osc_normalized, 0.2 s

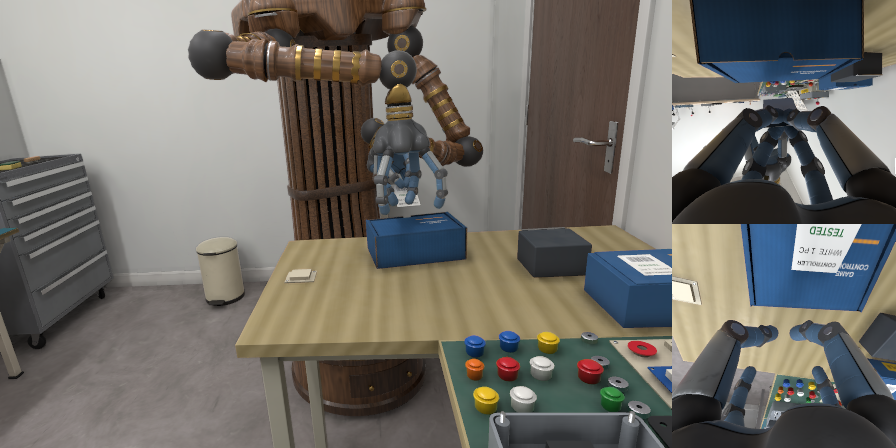R 684 -159 180, 6 -2 -100, 87 49 5, 90, tips 0 -25 179, 25 0 179, 0 85 179, -84 0 179. L 540 -69 171, 88 -18 -44, -13 80 -59, 0, tips 0 9 178, 9 -1 179, -1 -11 177, -10 0 178. Base. Camera 1510 -674 440, -88 36 -31, 40 91 -8

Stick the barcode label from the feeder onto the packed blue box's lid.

[-0.002, -0.003, 0.001, 0.000, 0.000, 0.000, 0.08, 0.000, 0.000, 0.000, 0.000, 0.000, 0.000, 0.000, 0.000, 0.000, 0.000, 0.000, 0.000, -0.029, -0.174, -0.077, 0.004, 0.006, 0.009, 1.00, 0.000, 0.000, 0.000, 0.000, 0.000, 0.000, 0.000, 0.000, 0.000, 0.000, 0.000, 0.000, 0.000, 0.000, 0.000]
